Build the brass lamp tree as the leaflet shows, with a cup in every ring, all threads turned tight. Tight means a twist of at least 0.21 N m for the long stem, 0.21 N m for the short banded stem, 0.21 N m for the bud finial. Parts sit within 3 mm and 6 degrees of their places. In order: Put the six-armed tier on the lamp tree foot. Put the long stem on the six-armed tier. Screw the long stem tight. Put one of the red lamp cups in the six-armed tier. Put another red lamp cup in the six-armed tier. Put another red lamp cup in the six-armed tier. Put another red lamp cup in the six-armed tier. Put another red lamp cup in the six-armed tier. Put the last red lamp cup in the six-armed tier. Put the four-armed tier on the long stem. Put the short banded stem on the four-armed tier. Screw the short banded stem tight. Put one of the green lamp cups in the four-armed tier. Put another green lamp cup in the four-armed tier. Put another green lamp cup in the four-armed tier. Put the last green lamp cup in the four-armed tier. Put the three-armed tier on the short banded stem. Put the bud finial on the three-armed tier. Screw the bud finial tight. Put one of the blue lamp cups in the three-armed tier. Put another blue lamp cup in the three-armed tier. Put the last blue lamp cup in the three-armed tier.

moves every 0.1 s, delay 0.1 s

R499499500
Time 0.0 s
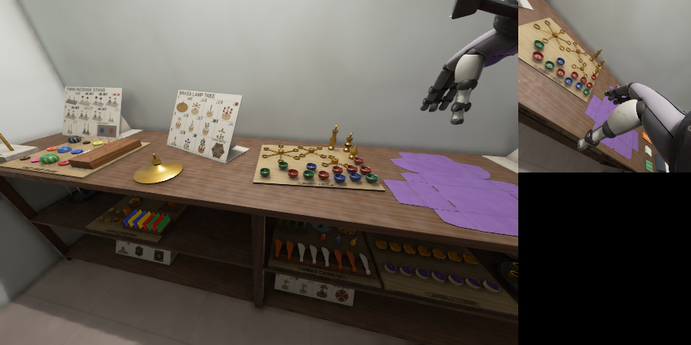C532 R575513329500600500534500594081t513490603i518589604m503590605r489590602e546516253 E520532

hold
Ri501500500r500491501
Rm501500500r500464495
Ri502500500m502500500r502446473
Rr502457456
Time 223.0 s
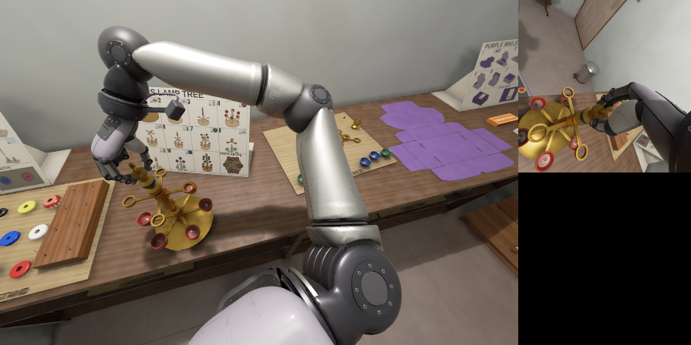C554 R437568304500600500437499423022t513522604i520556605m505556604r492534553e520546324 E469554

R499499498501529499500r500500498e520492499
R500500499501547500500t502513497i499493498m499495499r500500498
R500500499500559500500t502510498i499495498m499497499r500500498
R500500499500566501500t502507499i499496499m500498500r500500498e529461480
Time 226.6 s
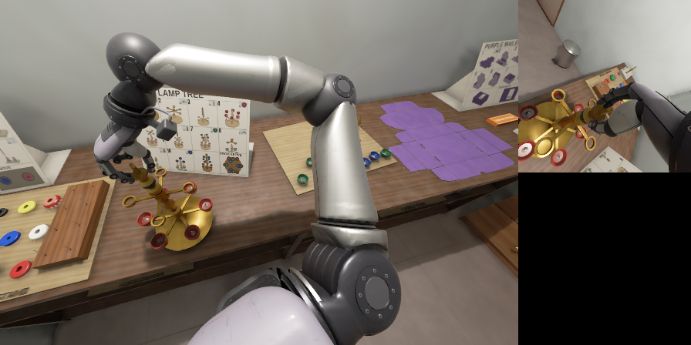C554 R437568304500600500417501444026t513519604i521557606m506558605r492534555e526543324 E469554

R500500498500512500500t500507498i499494498m499498498r500500499
R500499498501540500500t501513496i499491497m499495497r500500497e526482494
R500499499501557500500t501515496i499492498
R500499499500566500500t503515496i498492498m500495499e528461479
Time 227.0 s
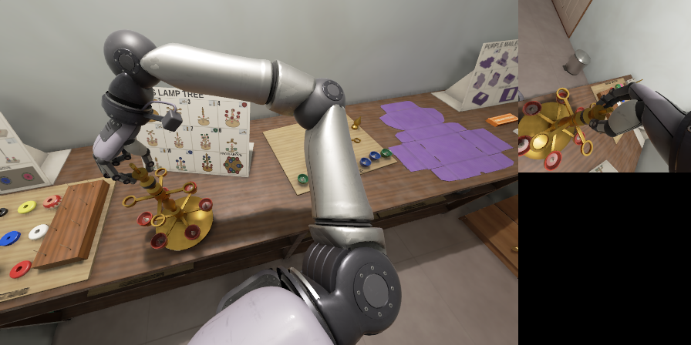C554 R437569304501600500418501443022t512521604i520555605m505556604r492534554e526543324 E469554

R499499498500569501500t503516496i498490498m500494499r500500498
R499499498500570501500r500500498e505450465
R499499498500571501500t503515496m500494498r500500498
R499499498500571501500t504512497i499492497m500495498r500500498e477453455
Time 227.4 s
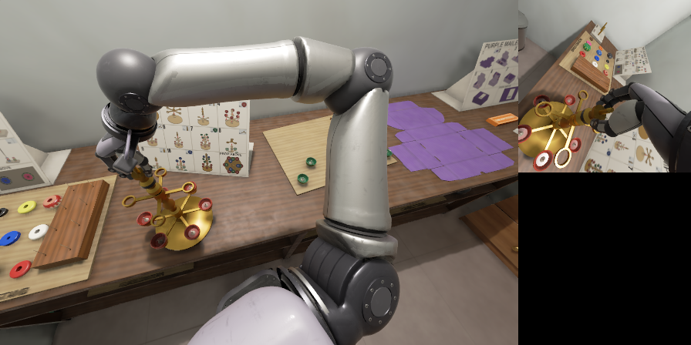C554 R437568304501600500402501518021t511521604i520555606m505555605r492534551e533528315 E469554

R499499499501571501500t504509498i499494498m500497499r500500498
R499499499501571500500t504506499i499495498m500498499r500500498e456466452
R499499498501571500500t504505499i499496499r500501499
R499499498501571499500m500499499e445486457
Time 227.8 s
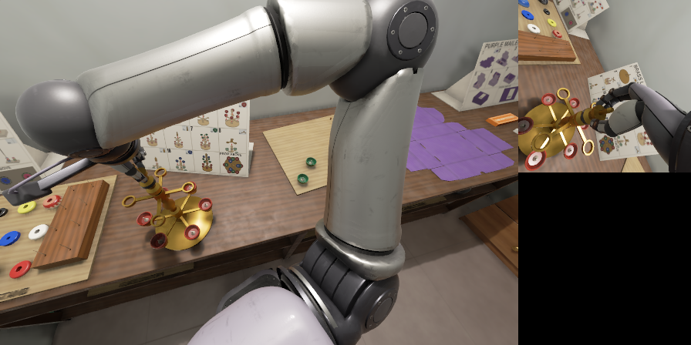C554 R437568304500600499447501585022t511521604i520555605m505555605r492534549e524514300 E469554

R499499498501571499500t504507499i499495499m500498500
R499500498501571499500t504510498i499494499m500497499r499501499e443505469
R499499498501570499500t504513497i499492498m500495498
R498500498500562499500t504512497i499493498
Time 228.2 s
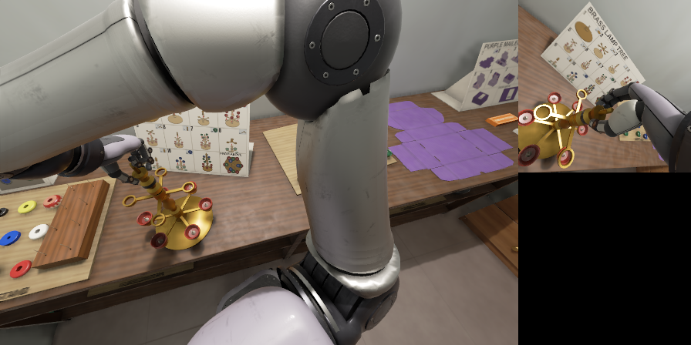C554 R437568304499600499527501596022t512520604i520555606m505556605r492535548e506510287 E469554

R498500498500548499500t503508498i499495498m500497499e466516492
R498499498500518499500t501503500i499499500m500499500
R499500498500487500500t500499500i500501500m500501500
R499500498500460500500t500497500i500502500m500502500e526489507
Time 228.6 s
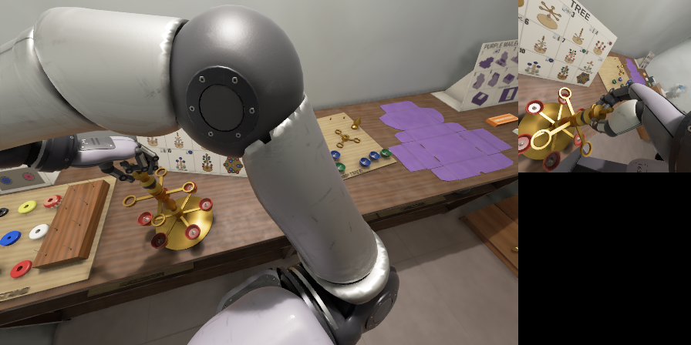C554 R437569304500600500575500566022t512521604i520555606m505556605r491536548e494515282 E469554

R500500498499442500500t500496500i500503500m500503500
R500499499499434499500t500495500i500504500m500504500e548489523
R500499499500430499500i500508500m500506500r501499504
R500499499500430500500t501497500i500506499r501498505e554503537
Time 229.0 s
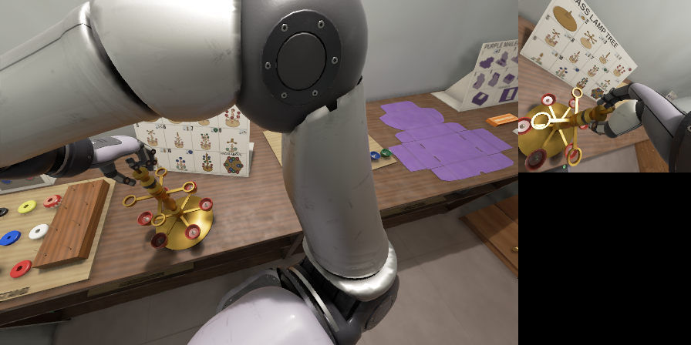C554 R437569304500600500528500596030t512517604i520559606m505560605r491536548e505510286 E469554

R500499498500430501500r500498505
R500500499500430501500r500499504e551524547
R500500499500430500500r500500503
R500500500500430500500e537542549
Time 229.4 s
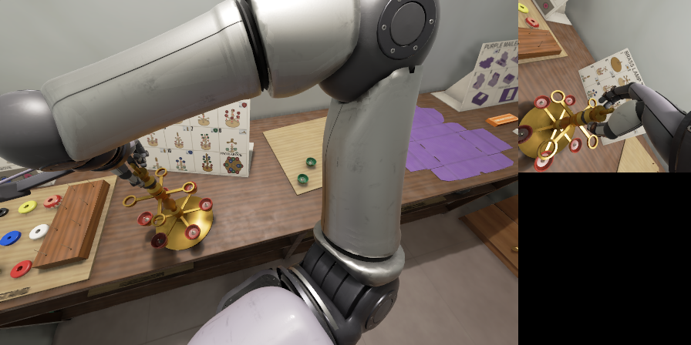C554 R437569304500600499448501586038t512514604i520565605m505564605r492533553e523513300 E469554

R500499500500430500500
R499500501500430501500e514552543
R499500501500430501500t500504500i500497500m500496500
R499500501499430501500t500505500i500496500e485551531
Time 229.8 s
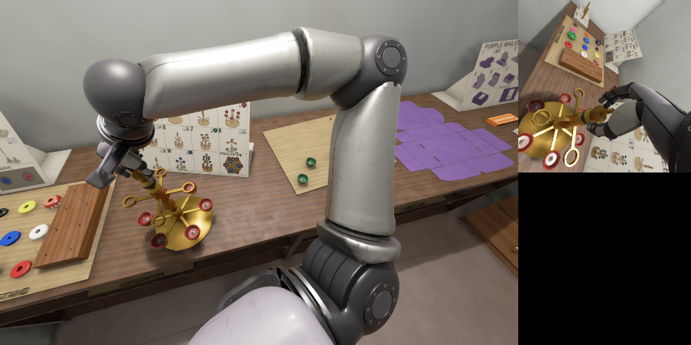C554 R437569303501600500402501520038t513514604i520565605m505565605r492534555e533528315 E469554

R499500500499431500500i500496500m500495500
R499500499499438501500t500504500i500496500m500495500
R499499498499449501500t500504500i500496500m500496500
R499499498499467501500i500496500m500497500
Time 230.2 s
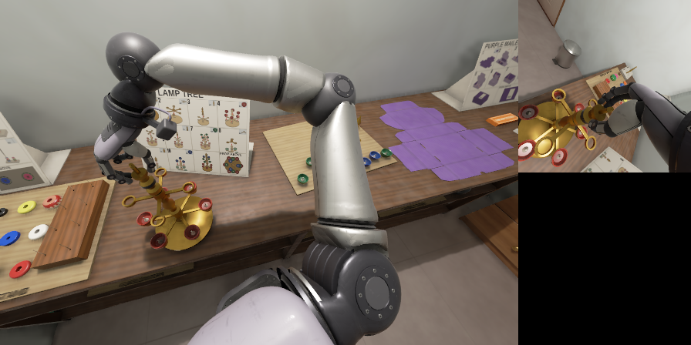C554 R437568304501600500417501444028t513519604i520560605m505559605r492534555e526542323 E469554

Rt500501500i500501500m501500500
Rt500506499i499499500m500498499r500500499
Rt501513497i499496499m500495498r500500497
Rt501516495i499494498m500493497
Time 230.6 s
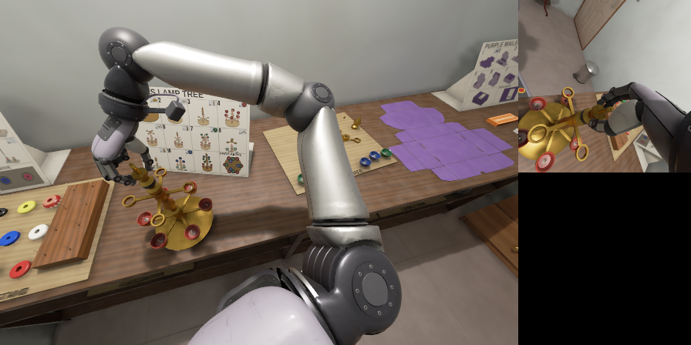C554 R437568304500600499436499423025t513520605i520558605m505557605r492534555e521545324 E469554

Rm500494498
R499499498501507500500t501516496i499493499m500492498r500500498e505500501
R499499498501521500500r500500498
R499499498501538500500r500500498
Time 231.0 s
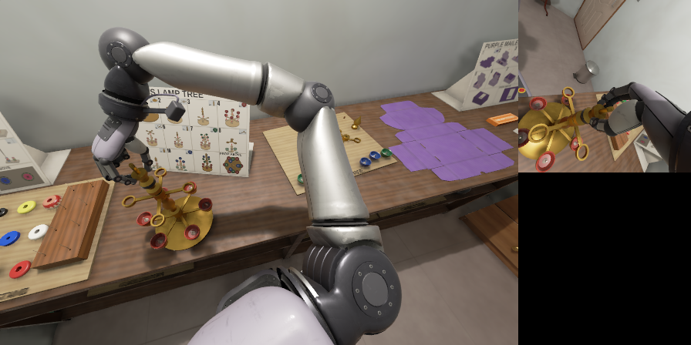C554 R437568304500600500435500424021t513522604i520557604m505556604r492534552e521545324 E469554

R499500498500554500500r500500498e533475490
R499500499500563500500t501513496i500496499m500495498r500500498
R499500498500568500500t501511497i500497499m500496498r500501498e523458475
R499500498500569501500t501508498i500498499m500497499
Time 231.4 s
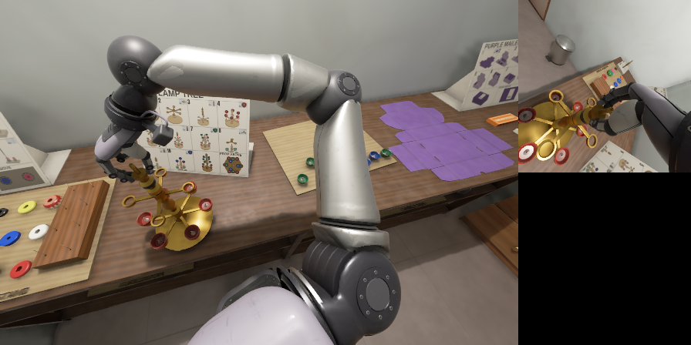C554 R437569304501600501405501469021t513522604i520556605m506555605r492534549e530538321 E469554

R499500498500570501500r500501499e497450461
R499500499500571501500t502511498m499495499r500501499
R499500499500571501500t503514497i499496499m499493498e470454453
R499500499501571501500t504515496i499495499r500501499
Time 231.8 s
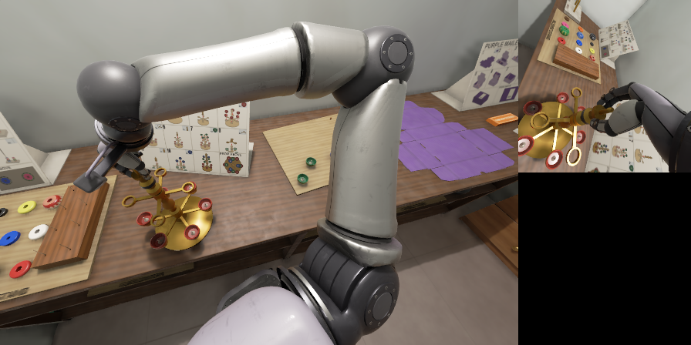C554 R437569304501600500412501547022t511522604i520556605m505556605r492535548e531521309 E469554

R498500499501571500500t504514496e452471452
R498500499501572500500t504513496
R498500499501572499500t503512497i499496499e443492459
R499500499500571499500m500494498
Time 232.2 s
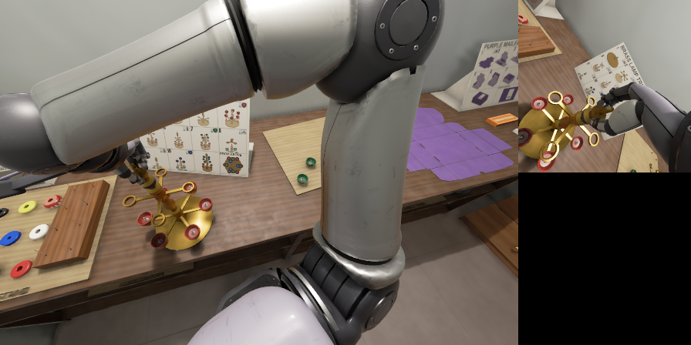C554 R437569304500600499475501597021t512522604i520556605m505556605r492536547e517510294 E469554

R499500499500571499500t503512497e445510474
R499500499500566500500m500495498
R499500498500557499500
R499500498500534499500t501506499i500498500m500497499
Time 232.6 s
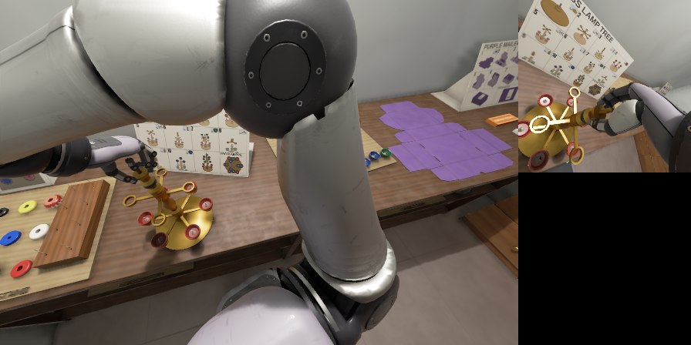C554 R438569304499600500554500584022t512522604i519556605m505556605r492536547e500512283 E469554

R499500499500503499500t500499500i500499500m500499500e496503501
R499500499499472500500t500498500i500501500m500501500e517493506
R499500499499450500500t501497500i500503500m500502500
R499500498499437500500t500497500i500504500m500504500e545486518
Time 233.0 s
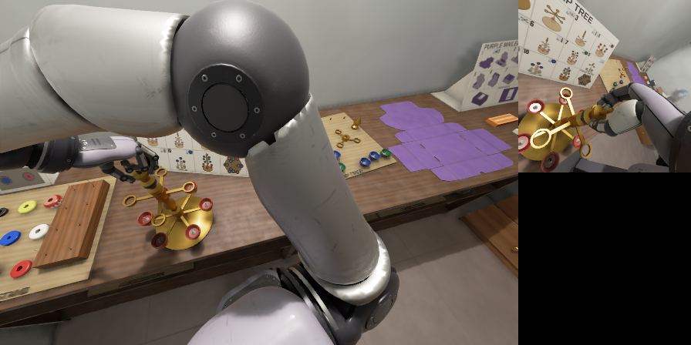C554 R437569304500600501568500574024t512520604i520557605m505557605r492536547e496513282 E469554

R500499498500432499500t500495500i500506500m500507500r500499502
R500499498500430500500r500499504e555498534
R500499499500430500500r500499505
R500500499500430500500r500499505e553518546
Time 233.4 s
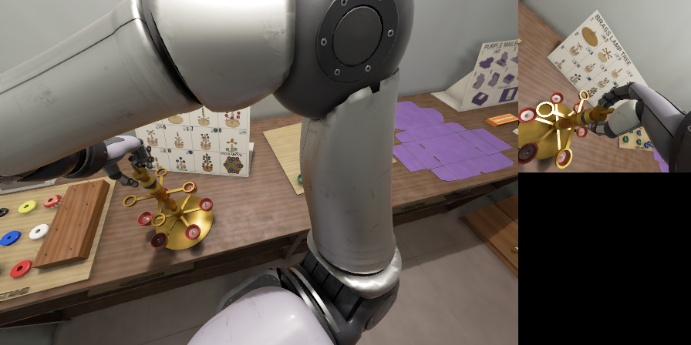C554 R437569304500600500498500600035t512516604i520563605m505563605r492535549e512510289 E469554

R500500499500430500500i500501500r500499504
R500500499500430500500r500499503e542538551
R500499500500430501500m501500500
R500499500500430501500r500500501
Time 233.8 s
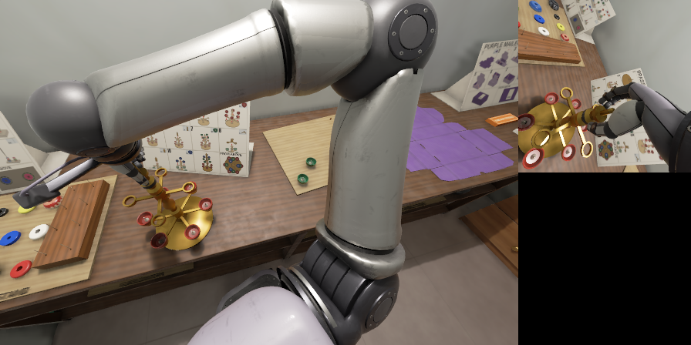C554 R437569303501600500425501566037t512514604i520564605m505565605r492534554e528517305 E469554

R500499501500430501500e507553541
R499500501500430500500t500505500i500496500m500495500
R499500501499430500500
R499500500499434501500t500505500i500496500m500495500e469540520
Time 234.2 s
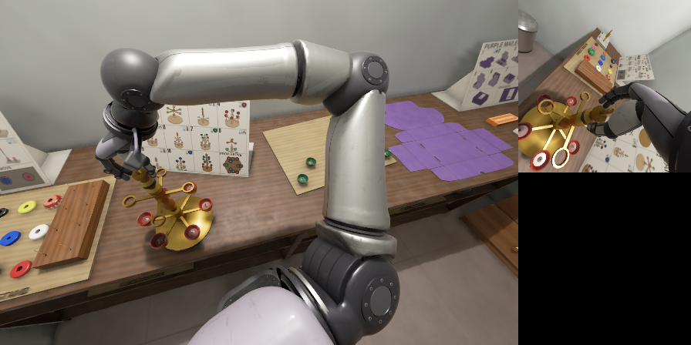C554 R437569304501600501401501490036t512515604i520563605m506563605r492534555e532534319 E469554

R499500499499442501500t500504500i500496500m500495500
R499500498499465501500t500504500i500496500
R499500498500496500500t500501500i500501500m500499500
R500500498500528500500t501506499i500499500m500498499
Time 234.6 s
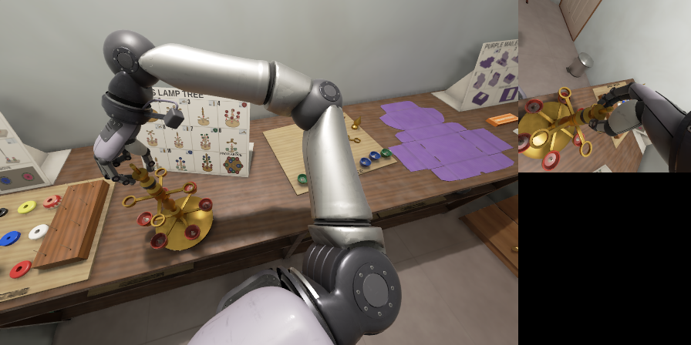C554 R437569304500600500429500430025t512520605i520558605m506557605r492534555e523545324 E469554

R500499498501551500500t501513497i500496499m500495498r500500498e531476490
R500499498500563500500t502517495i499492498m499493497
R499499497500568501500r500500497
R499499497500570501500t504516495i499492498m500492497e512449466
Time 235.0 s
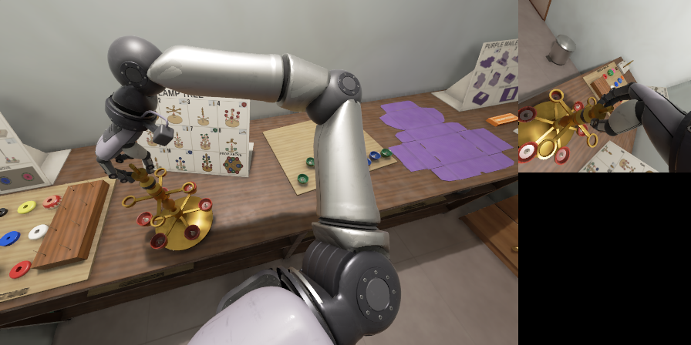C554 R437569304501600500405501468021t511522604i520557605m505556605r492534554e530538321 E469554

R499499497501570501500r500500498
R498499497501571501500m500493498r500500498e483450455
R498498498501571501500r500500498
R498498498501571501500
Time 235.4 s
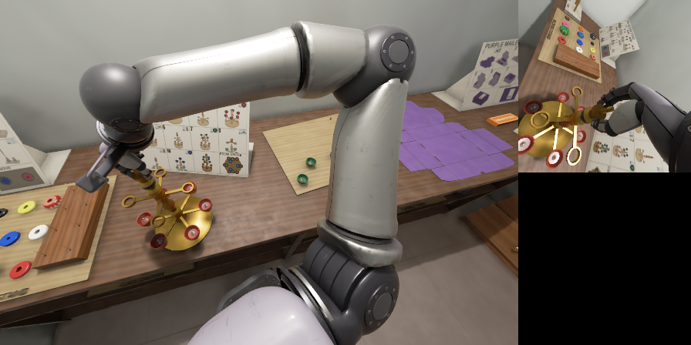C554 R437569304501600499412502547021t510523604i520556605m505555604r492534551e531521309 E469554

R498498498502571501500t506516496r500500498e453470450
R498499498502572500500
R498499499502572500500t506514496i499494499r500501498e444491458
R498499499501571500500t506513497m500494498
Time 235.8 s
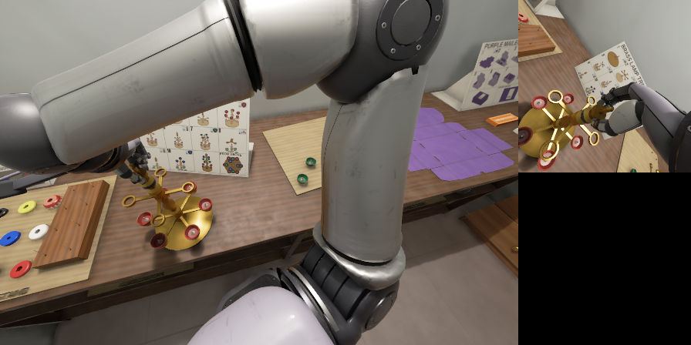C554 R437569304500600499475501597021t510523604i520556605m505555605r492534549e517510293 E469554

R497499499501571500500t506512497i499495499m500495498e444510472
R497499499501566499500t505510498m500496499r500501499
R497499499501557499500t505509498i499496499
Rt502505499i500498499m500498499
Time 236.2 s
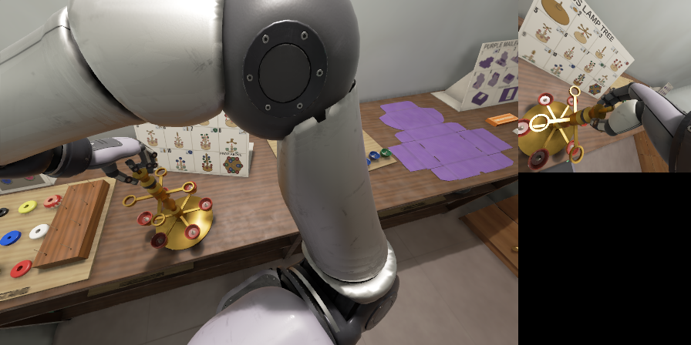C554 R438569304500600499554501584021t511522604i519557605m505555605r492535547e499512283 E469554

R498499500501503500500t499500500i500499500m500499500r500499501e497502501
R499499501501473500500t500498500i500501500m500501500e518492506
R499499501500450500500t500497500i500502500m500502500
R499499500500437500500t501496500i500503500m500503499e546485517
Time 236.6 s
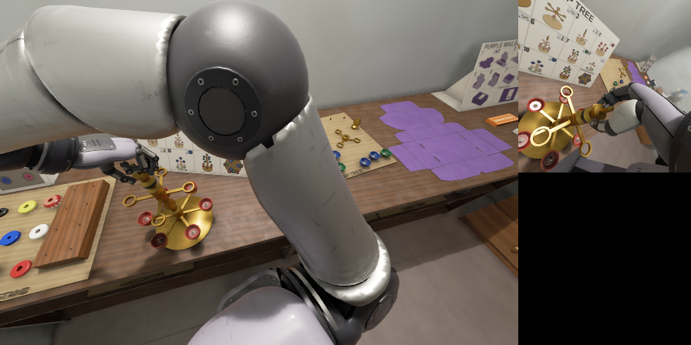C554 R437569304500600500568500574024t511521604i520558605m505557605r492535548e496513282 E469554

R500499499500431500500t501493500i500506500m500506499r500500502
R500499498500430500500t501495500i500504500m500506500r500499504e556497533
R500499499500430500500r500499505
R500500499500430501500r500500505e553518546
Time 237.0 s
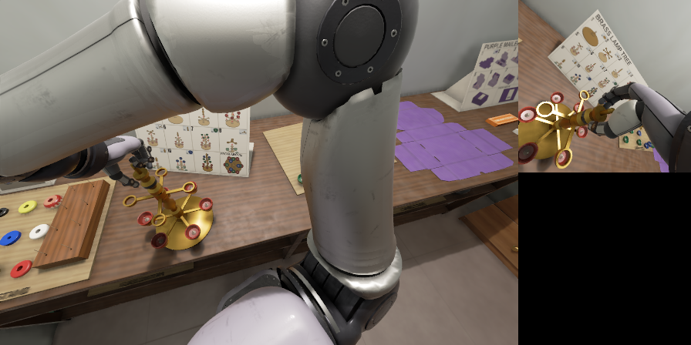C554 R437569304500600500497500600035t512515604i520563605m505563605r492534550e512509289 E469554

R500500499500430501500
R500500499500430501500e543538551
R500499500500430500500r500500501
R500499501500430500500
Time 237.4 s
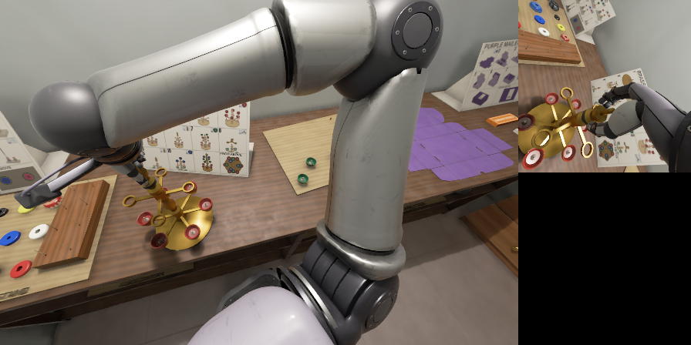C554 R437569303500600499425501566037t512514604i520564605m505565605r492534555e528517304 E469554

R499499501500430501500e507553542
R499500501500430501500t501505500i500495500m500495500
R499500500500430501500
R499500500499434501500t500505500i500495500m500495500e469540521
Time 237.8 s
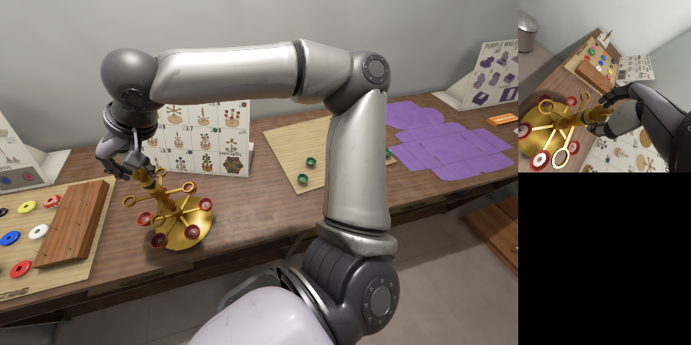C554 R437569304501600500401501489036t512515604i520563605m505564605r492534555e532533319 E469554

R499500499499442501500t500504500i500495500m500495500
R499500499499458501500t500504500
R500500498500476500500t500501500i500499500m501500500
Rt500507498i500497499m500498499r500500499
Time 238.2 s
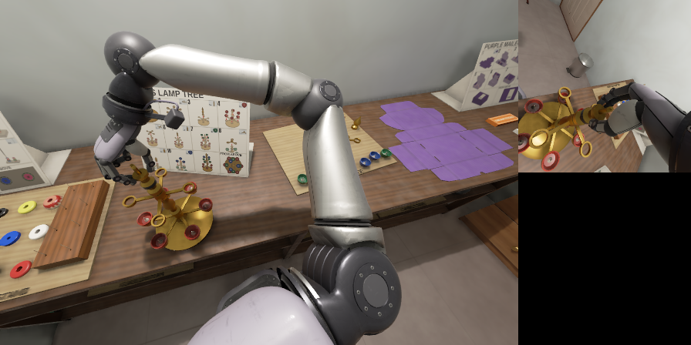C554 R437569304500600500430500429025t513520605i520557605m505557605r492534555e523545324 E469554

R500499498t501513496i499494498m500496498r500500497
Rt501516496i499493498m500494498
Rt502516496i499492498m500493498
Rr500500498
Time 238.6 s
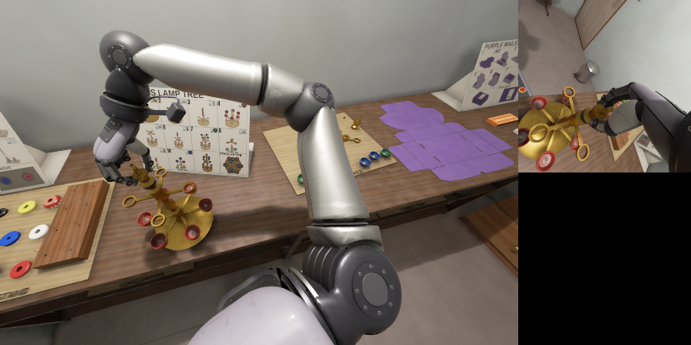C554 R437569304500600500437500423022t513522604i520556605m505556604r492534553e521545324 E469554

Rr500500498
R499499498500504500500i499492498r500500498
R499498498500512500500r500500498
R499498499500527500500e519491498
R499498499501545500500t501514496i499494498m500495498r500500498
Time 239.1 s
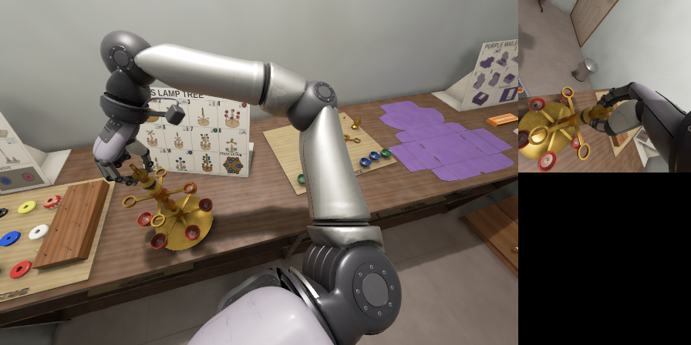C554 R437569304500600500431500428021t513522604i520556605m505555605r492534550e522545324 E469554

R500498499501560500500t501513497r500501498e534470486
R500498498500567501500t501512497i499494499m500496499
R499498498500570501500i499494499
R499498498499570501500t502512497r500501499e504448461
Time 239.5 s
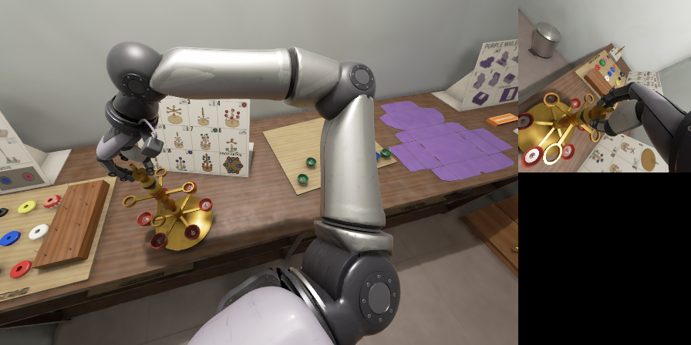C554 R437569304501600501401501488022t512522604i520556605m506556605r492535548e532536320 E469554

R499498498500571501500t502511497
R499499498500571501500t503510498i499495499e476453452
R499498499501572501500t503509498i499496499m499496499
R499499499501572500500t503508499m499497499e455467450
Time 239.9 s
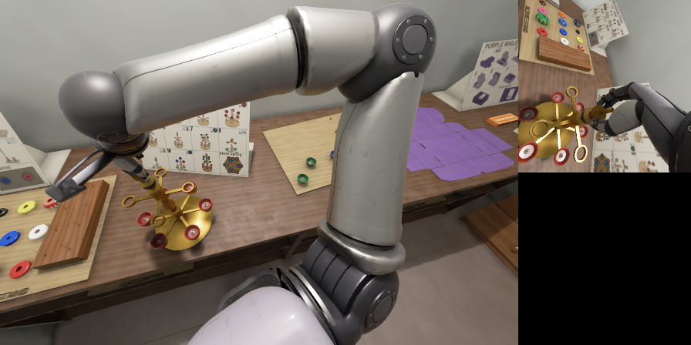C554 R437569304501600499423501564022t511522604i520556605m506556605r492536547e530518306 E469554

R499499499501572500500t503507499
R499499499501572500500i500497499e444488456
R499499499501572499500t503507498m500498499r500500501
R499499498500572499500t503506498i500498499e442507470
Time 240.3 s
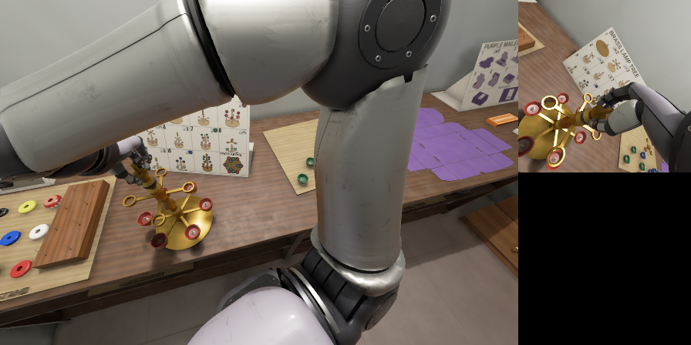C554 R437569304499600499497501600023t512521605i520556605m505556605r492536547e515509290 E469554

R499499498500569499500
R499499498500565499500t503509498i499497499m500497499e452519487
R499499498500543499500t501505500i500498500m500498500
R499500498500510499500t499500500i500500501m500499500
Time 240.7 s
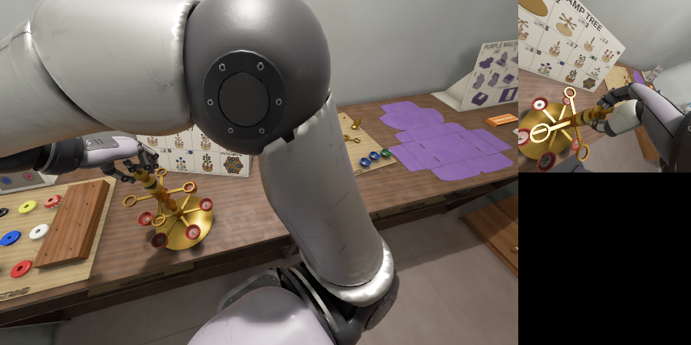C554 R438569304499600500569500572022t513521604i520556605m505557605r492536548e498512281 E469554

R500500498500476499500t499497500i500501500m500501499
R500500498500451500500t500496500i500503500m500502499e534486509
R500500498499437500500t500495500i500504500m500503500
R500499499499431500500t500495500i500506500m500506500r500499502e553490526
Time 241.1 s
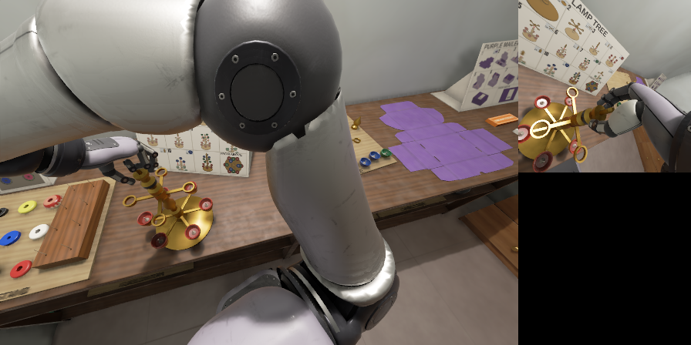C554 R437569304500600500547500588028t512518604i520558605m505559605r492536548e499511281 E469554

R500499499500430500500i500505500r500499504
R500499499500430500500r500498505e556506540
R500499498500430500500m501501500r500499505
R500500499500430500500e550527552
